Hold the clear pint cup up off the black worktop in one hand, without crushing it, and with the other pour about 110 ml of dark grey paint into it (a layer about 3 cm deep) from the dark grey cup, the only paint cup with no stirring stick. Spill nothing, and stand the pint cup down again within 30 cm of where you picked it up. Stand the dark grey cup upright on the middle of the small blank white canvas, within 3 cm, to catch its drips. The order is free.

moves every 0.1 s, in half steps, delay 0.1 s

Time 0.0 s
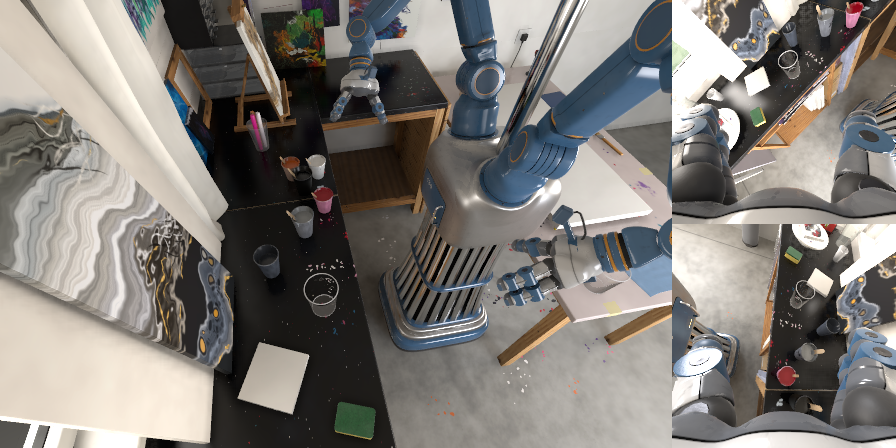C552 R510639455497567425405475482115t500428616i515570617m485570617e574563520 L575632328427565521550530581114t500572616i515429617m485429617e625558383

hold
R500502500 L500502500
R500510500e500510500 L500510500e500510500
R500520500e500522500 L500520500e500522500
R500530500e502532500 L500530500e500532502
R500538500e500538500 L500538500e500538500
R500546500e496542501 L502546500e500542498
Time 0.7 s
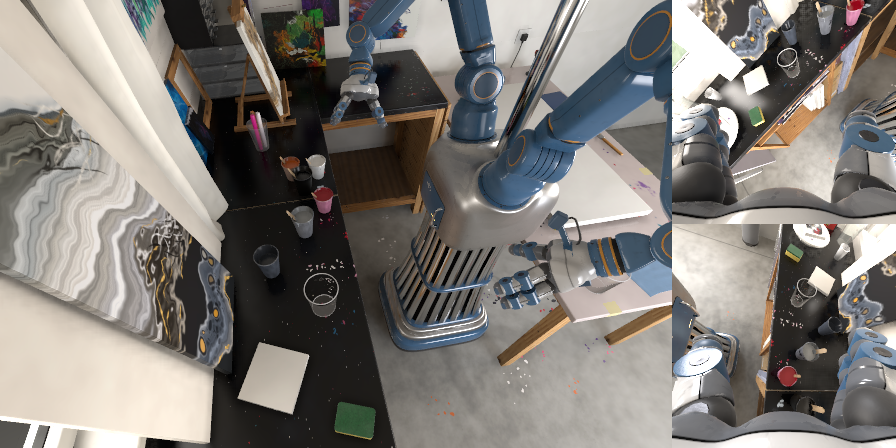C552 R510643455497567426405475482115t500428616i515570617m485570617e574567520 L575636328427565521550530581114t500572616i515429617m485429617e625563383

R500548500e496542501 L502548500e499542496
R502546500e498542500 L500546500e500542498
R502542500e500540500 L500542500e500542500
R502540500e500540500 L500540502e500540500
R500536500e502538500 L500536502e500538502
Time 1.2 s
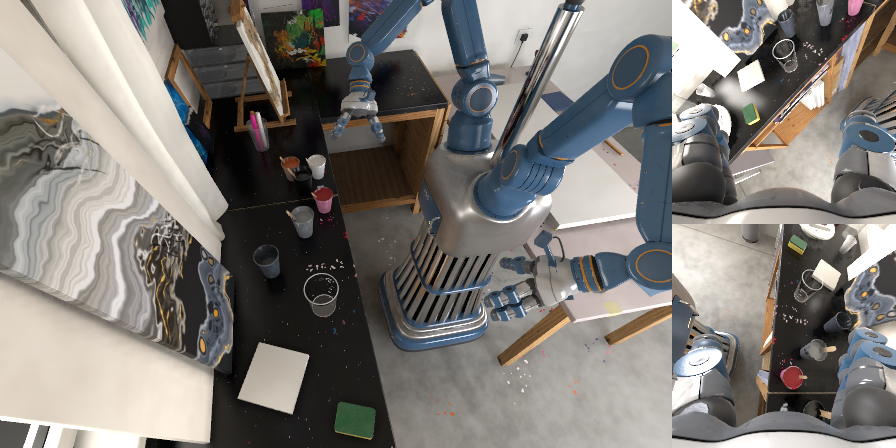C552 R510656455497567425405475482115t500428616i515570617m485570617e573579520 L575649328427565521550530581114t500572616i515429617m485429617e625574382

R500538502e500540500 L500538500e500540500
R500542500e500540500 L500542500e500540498
R500540500e500540500 L502540500e500540500
R502536500e502540500 L502536500e500540502
R502538501e502540500 L500538500e500540502
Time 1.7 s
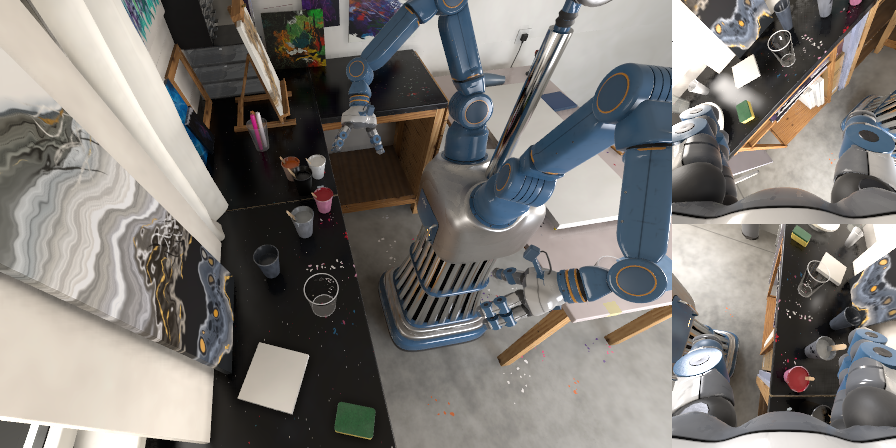C552 R510667455497567425405475482115t500428616i515570617m485570617e573590520 L575660328427565521550530581114t500572616i515429617m485429617e625585382

R500540500e500540500 L500540500e500540500
R500542500e498540500 L500542500e500540498
R500538500e500540500 L500538500e500540500
R500538500e500540500 L500538500e500540502
R500540500e500540500 L502540500e500540500
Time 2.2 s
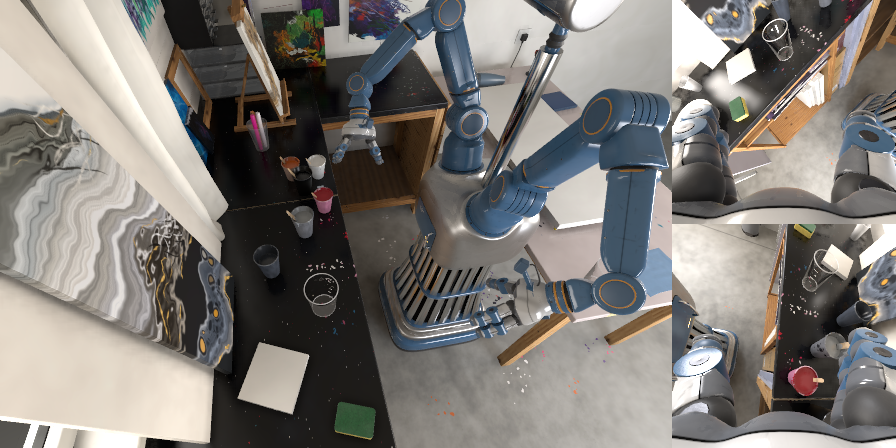C552 R510678455497567425405475482115t500428616i515570617m485570617e573601520 L575671328427565521550530581114t500572616i515429617m485429617e625596382

R500540500e500540500 L502540500e500540500
R500538500e502540500 L500538500e500540502
R502538500e502540500 L500538500e500540502
R502536501e502540501 L500536500e500540502
R500528502e506538500 L500528500e501538506
